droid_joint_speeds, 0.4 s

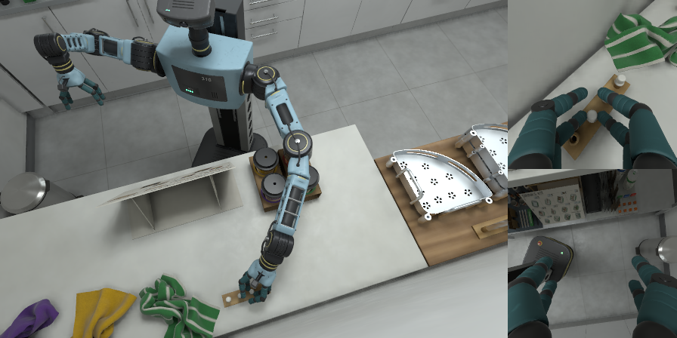R joints 135 113 -92 131 107 -115 90, 287 -403 184, 24 12 -96, 42 -91 -1, 103, tips 19 -60 131, 19 60 132, -19 60 131, -19 -60 131. L joints 89 44 -100 46 -65 39 -115, 742 378 49, 68 -21 -70, -29 -96 0, 12, tips 19 14 131, 19 -14 131, -19 -15 131, -19 15 131. Torso joints 610. Base. Camera 764 413 1087, -39 -13 -91, -29 96 -2

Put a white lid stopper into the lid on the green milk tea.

[0.00, 0.00, 0.00, 0.00, 0.00, 0.00, 0.00, 0.07, 0.000, 0.000, 0.000, 0.000, 0.000, 0.000, 0.000, 0.000, 0.000, 0.000, 0.000, 0.000, 0.33, 0.71, -0.05, 0.97, -0.20, 0.16, 0.17, 0.89, 0.000, 0.000, 0.000, 0.000, 0.000, 0.000, 0.000, 0.003, -0.001, 0.000, 0.000, 0.000, 0.000, 0.000, 0.000, 0.000]
